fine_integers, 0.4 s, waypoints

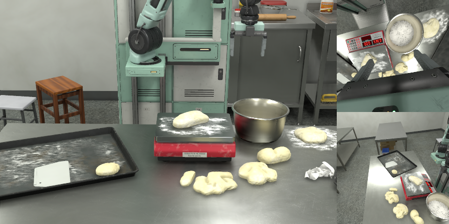R 467 302 1167, 0 0 -100, 0 100 0, 110. Camera 2272 35 1661, -92 -2 -38, -3 100 0
46660,30221,116664,-2,-31408,0,11000

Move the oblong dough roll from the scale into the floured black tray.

47095,29386,116134,-406,-31394,1,11000
